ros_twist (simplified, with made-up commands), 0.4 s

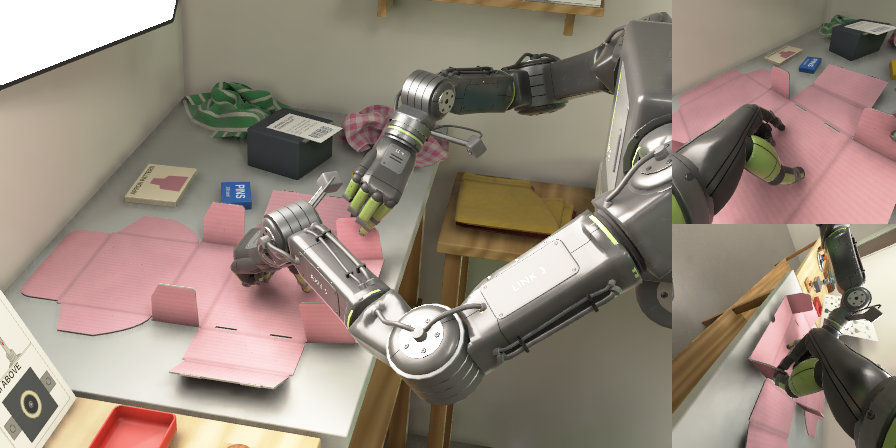R 430 -117 64, 43 -2 -90, 3 100 -1, 0, tips 16 35 124, 17 47 124, 6 44 71, -10 40 63, -21 39 57. L 536 -27 16, -21 -43 -88, -89 45 -1, 46, tips 19 -5 124, 17 -87 126, 7 -44 72, -10 -40 64, -21 -40 58. Base. Camera 231 1291 856, 15 -86 -48, -98 -19 3

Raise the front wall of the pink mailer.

right_twist: {linear: {x: 0.114, y: 0.008, z: -0.007}, angular: {x: 0.00, y: -0.01, z: 0.00}}
right_gripper: {position: 0.000}
right_thumb: {thumb_x: 0.000, thumb_y: 0.000, thumb_z: 0.000}
right_index: {index_x: 0.000, index_y: 0.000, index_z: 0.000}
right_middle: {middle_x: 0.000, middle_y: 0.000, middle_z: -0.012}
right_ring: {ring_x: 0.001, ring_y: -0.001, ring_z: -0.011}
right_little: {little_x: -0.002, little_y: 0.000, little_z: -0.007}
left_twist: {linear: {x: -0.001, y: 0.000, z: 0.001}, angular: {x: 0.00, y: 0.00, z: 0.00}}
left_gripper: {position: 0.034}
left_thumb: {thumb_x: -0.001, thumb_y: 0.032, thumb_z: 0.003}
left_index: {index_x: -0.003, index_y: -0.028, index_z: 0.003}
left_middle: {middle_x: 0.000, middle_y: 0.000, middle_z: -0.011}
left_ring: {ring_x: 0.000, ring_y: 0.000, ring_z: -0.009}
left_little: {little_x: -0.001, little_y: 0.000, little_z: -0.008}
cmd_vel: {linear: {x: 0.000, y: 0.000}, angular: {z: -0.002}}
